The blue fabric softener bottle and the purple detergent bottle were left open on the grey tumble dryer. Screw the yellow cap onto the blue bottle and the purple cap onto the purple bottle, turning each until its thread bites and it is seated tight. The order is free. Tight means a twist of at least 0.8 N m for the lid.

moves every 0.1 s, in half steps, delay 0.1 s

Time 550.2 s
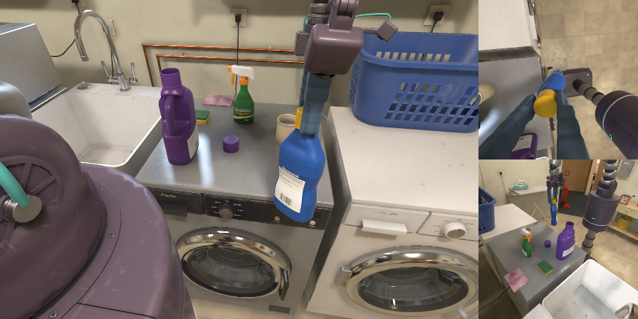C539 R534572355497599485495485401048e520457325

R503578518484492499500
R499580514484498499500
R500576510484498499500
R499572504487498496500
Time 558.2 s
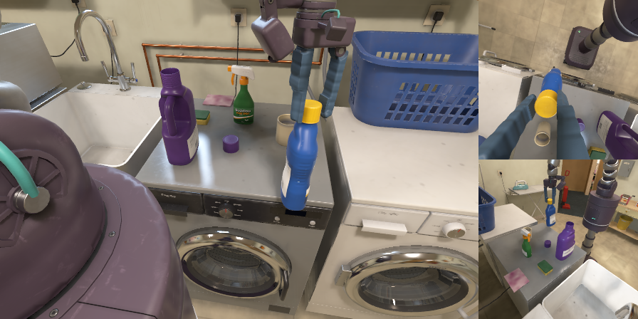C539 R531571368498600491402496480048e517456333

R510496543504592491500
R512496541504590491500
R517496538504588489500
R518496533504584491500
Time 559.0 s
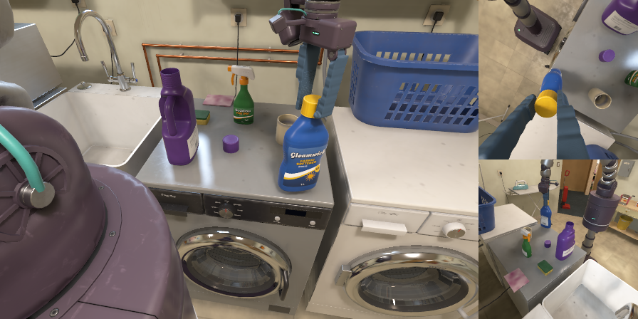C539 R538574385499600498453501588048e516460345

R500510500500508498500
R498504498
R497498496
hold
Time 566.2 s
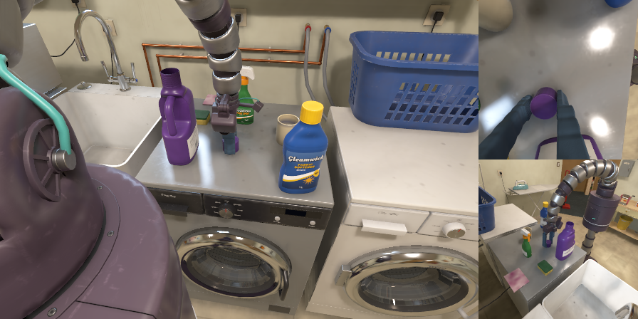C539 R490634419500600500492500400057e478508386

hold
hold
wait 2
R500484500
R500466500
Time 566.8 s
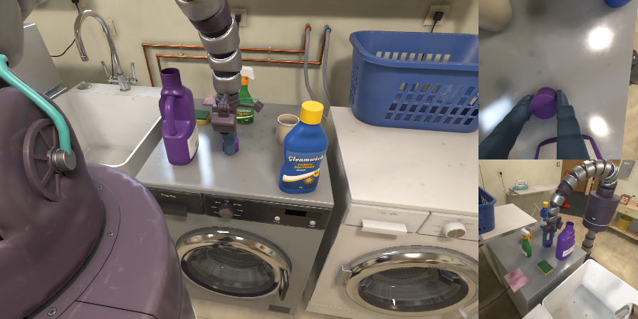C539 R490634419500600499492499400057e478508386

R500440498e500458488
R500416498
R498392498
R499384496
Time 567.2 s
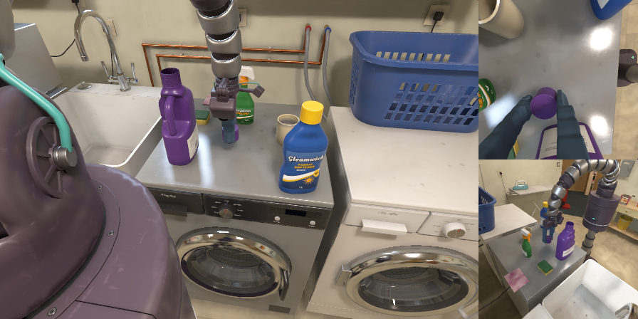C539 R490620419500600501492501400057e479498383

R499378496496500501500
R502376498
R502376498
R499376496
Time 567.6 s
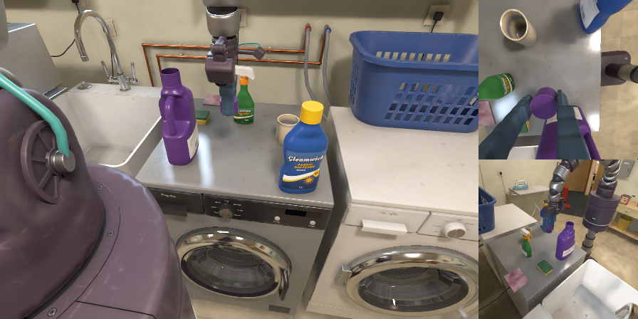C539 R490593420501600502492502400057e481477376

R497378496
R493382495
R477392494498494498500
R460404491499488496500
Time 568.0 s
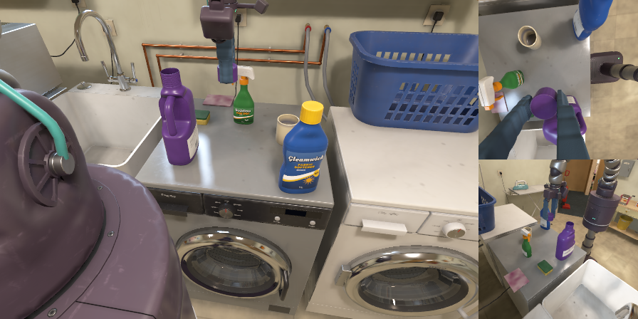C539 R490568419501600502492502400057e481459370

R436426485501480496500
R415442481503474495500
R402454475505470493500e441456466
R396454477504468491500
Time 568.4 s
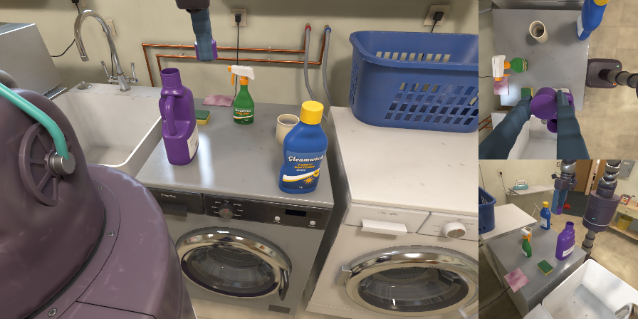C539 R475553416507600506509505401057e472445363

R398460476504470491500
R402466477502470491500
R417488481503474493500
R436512485501480496500
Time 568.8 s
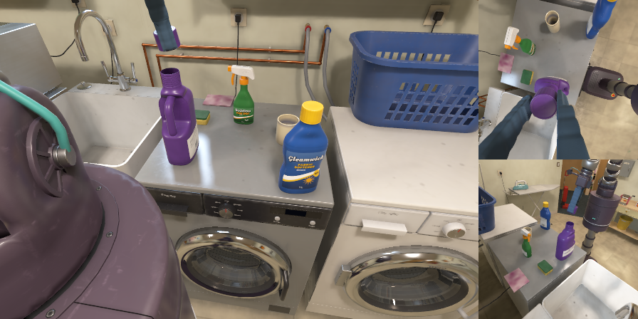C539 R454546412513598512531508405057e455436355

R461534489500488498500
R480546493500494500500
R493540495
R499528494
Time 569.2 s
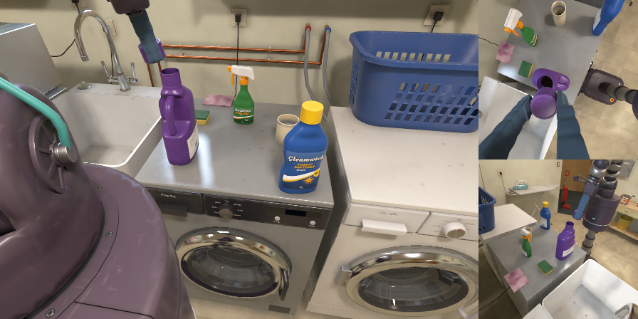C539 R447555410515598514538507408057e447439356

R501514494
hold
hold
hold
hold
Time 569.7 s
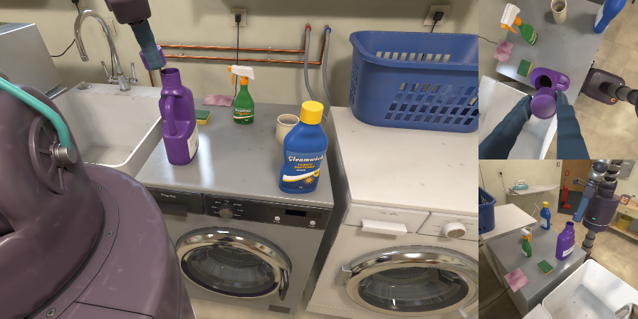C539 R447558410514598514538508408057e447441357

R502498498
R504498497
hold
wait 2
R504502501
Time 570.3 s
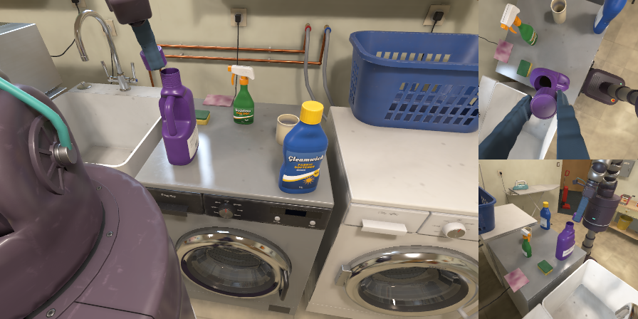C539 R447558410514598514538508408057e447441357

R512508508
R519514515
R521518516
R519516513
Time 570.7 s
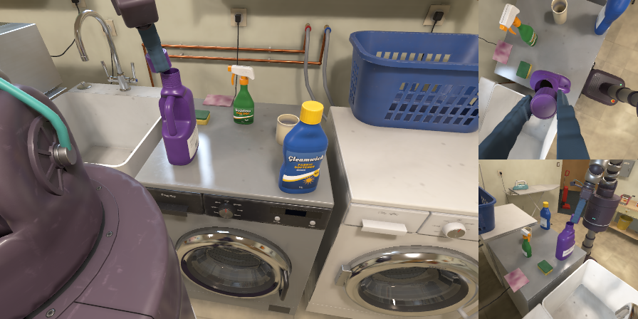C539 R450561412514598513538507408057e448443360

R514512510
R509508506
R507506505
R507502503
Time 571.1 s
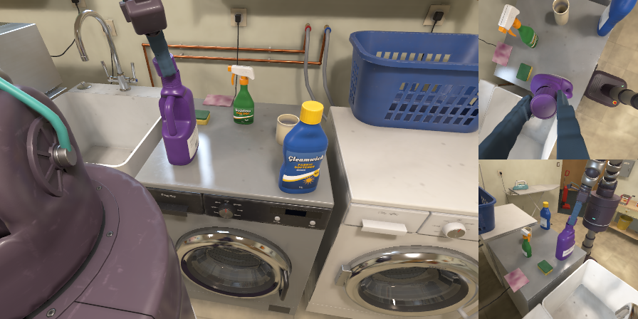C539 R452564415514598514538507408057e450446362

R507500503498500502500
R507498503493500505500
R505498503490500510500
R502502498488500512500
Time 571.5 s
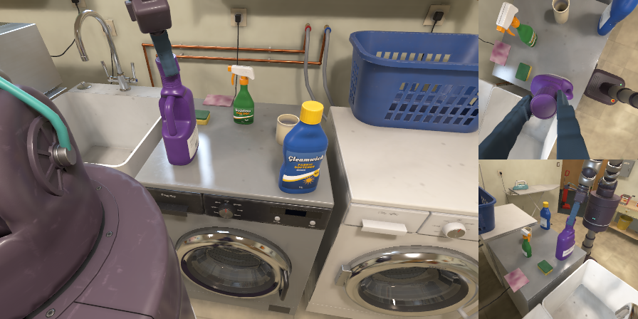C539 R454564416510599510538505408057e453448364

R501502496488502512500
R499502494490500510500
R499502496493500507500
hold
